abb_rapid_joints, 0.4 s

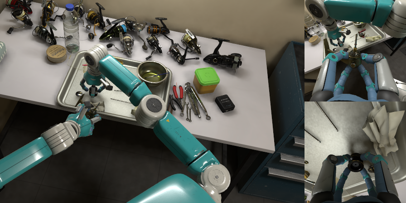R joints 118 21 -71 13 88 -96 -39, 707 -164 26, 11 0 -99, 56 83 6, 36, tips 0 -24 124, 26 0 124, 0 26 123, -25 0 123. L joints 133 61 -81 115 -90 39 -17, 491 -29 174, 43 -72 -54, -57 -69 46, 28, tips 0 23 123, 26 0 123, 0 -19 122, -17 0 121. Torso joints 129. Camera -105 295 1097, 45 -46 -77, -58 -80 13
T_ROB_R: MoveAbsJ [118.4,21.1,-70.9,12.6,88.0,-96.1,-38.7], vmax, fine, tool0;
T_ROB_R: g_MoveTo 36.4;
T_ROB_R: Set_thumb [0.0,-24.2,123.6];
T_ROB_R: Set_index [25.7,0.0,123.6];
T_ROB_R: Set_middle [0.0,25.6,123.4];
T_ROB_R: Set_ring [-25.3,0.0,123.5];
T_ROB_L: MoveAbsJ [132.8,60.5,-81.0,114.9,-89.9,38.8,-17.4], vmax, fine, tool0;
T_ROB_L: g_MoveTo 28.1;
T_ROB_L: Set_thumb [0.0,22.7,122.7];
T_ROB_L: Set_index [25.5,0.0,122.6];
T_ROB_L: Set_middle [0.0,-18.9,121.6];
T_ROB_L: Set_ring [-16.5,0.0,120.9];
Set_torso [128.6];

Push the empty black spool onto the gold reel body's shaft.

T_ROB_R: MoveAbsJ [118.9,19.7,-70.9,9.6,88.1,-96.8,-40.1], vmax, fine, tool0;
T_ROB_R: g_MoveTo 7.2;
T_ROB_R: Set_thumb [0.0,-4.8,115.6];
T_ROB_R: Set_index [-0.6,0.0,111.7];
T_ROB_R: Set_middle [0.0,0.4,111.9];
T_ROB_R: Set_ring [1.0,0.0,112.0];
T_ROB_L: g_MoveTo 12.8;
T_ROB_L: Set_thumb [1.0,2.7,111.8];
T_ROB_L: Set_index [-3.4,1.0,106.8];
T_ROB_L: Set_middle [7.0,-2.9,113.6];
T_ROB_L: Set_ring [-8.5,1.0,117.0];
